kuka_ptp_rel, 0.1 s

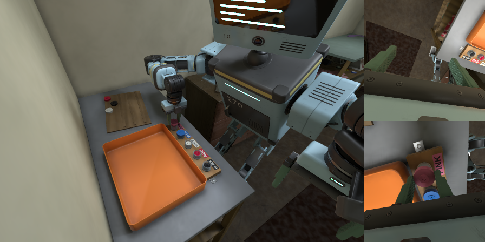R joints 108 54 -77 136 -94 97 1, 366 -206 76, 1 -1 -100, -99 16 -1, 41. L joints 0 125 48 100 -59 96 -146, 460 363 299, 0 1 -100, 0 -100 -1, 110. Torso joints 358. Base. Camera 748 319 628, -48 -59 -65, -78 62 3

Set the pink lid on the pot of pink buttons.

R: PTP_REL {A1 -0.49, A2 0.04, A3 -0.29, A4 -0.01, A5 -0.69, A6 -0.28, A7 -0.10}
R: GRIP(30.0)
